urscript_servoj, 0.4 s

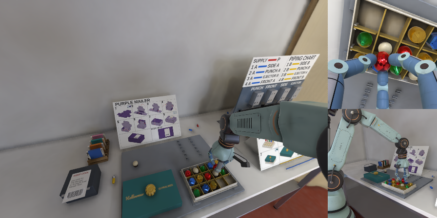R joints 6 8 109 2 52 -103, 412 -44 941, 0 1 -100, -10 100 1, 21, tips 0 -18 147, 16 10 147, -15 10 147. Torso joints 187. Base. Camera 68 210 1460, 86 0 -51, 0 -100 0
servoj([0.1098, 0.1380, 1.9085, 0.0330, 0.9074, -1.7986])
rq_move(218)
set_thumb([0.000, -0.018, 0.147])
set_index([0.016, 0.010, 0.147])
set_middle([-0.015, 0.010, 0.147])
set_torso([0.187])
set_base([0.000, 0.000, 0.0000])

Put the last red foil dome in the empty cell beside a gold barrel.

servoj([0.1492, 0.0658, 2.0817, 0.0393, 0.8159, -1.8694])
rq_move(244)
set_thumb([0.000, -0.012, 0.144])
set_index([0.009, 0.005, 0.144])
set_middle([-0.009, 0.006, 0.144])
